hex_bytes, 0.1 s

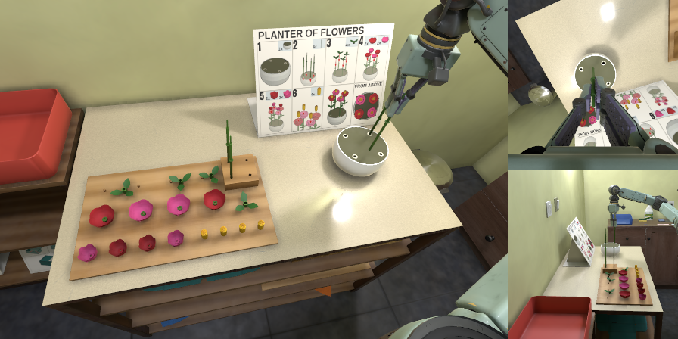R 343 394 476, -1 100 0, -99 -1 13, 5. Base. Camera 629, 5 81 59, 100 -6 0

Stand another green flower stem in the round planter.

7D6789811800800800FFF800800800
